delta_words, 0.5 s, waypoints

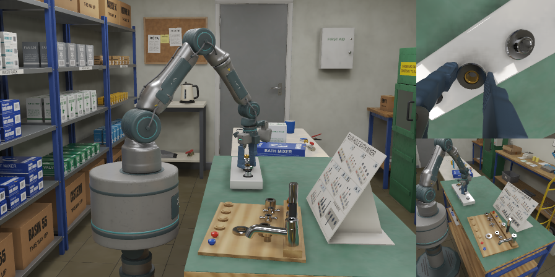R 196 459 1958, 7 100 6, 78 -9 62, 54. Base. Camera 528, 0 17 98, 100 0 0

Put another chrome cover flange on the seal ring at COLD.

R left 1 down 13 tipaway 0 close 9 B500500500
